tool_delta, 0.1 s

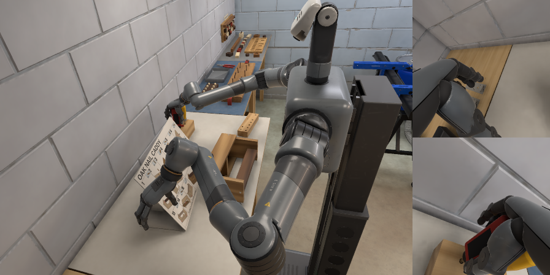R -229 732 1259, -11 99 5, -84 -12 53, 66, tips 17 5 124, 27 88 125, 6 88 125, -16 88 121. L -207 662 578, 0 100 0, 83 0 55, 96, tips 16 10 123, 29 -102 125, 6 -104 124, -18 -104 121. Base. Camera 892, -5 57 82, 100 8 0

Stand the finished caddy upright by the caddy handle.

R501500490500500500501t500500500i500499500m500500500r500501500 L500500500500500500499t500500500i500499500m500500500r500500500
